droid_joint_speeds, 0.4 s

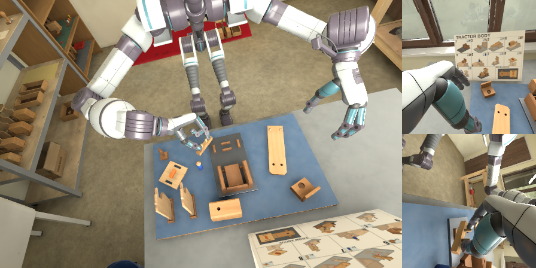R joints 99 49 -53 107 115 -72 -96, 699 -87 102, 41 45 -79, -69 72 6, 18, tips 21 30 153, 23 81 155, 9 55 81. L joints 91 51 -25 113 56 -94 65, 784 289 210, 14 -40 -91, -93 -36 1, 92, tips 21 -2 153, 30 -114 155, 6 -114 154. Torso joints 271. Base. Camera 1094 -40 771, -54 -6 -84, 15 97 -17

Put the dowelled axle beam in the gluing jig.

[0.04, 0.03, -0.12, 0.32, -0.64, 0.51, 0.94, 0.97, 0.000, 0.000, 0.000, 0.000, 0.000, 0.000, 0.000, 0.003, -0.006, 0.00, 0.00, 0.00, 0.00, 0.00, 0.00, 0.00, 0.23, 0.000, 0.000, 0.000, 0.000, 0.000, 0.000, 0.000, 0.000, 0.000, 0.000, 0.000, 0.000, 0.000]
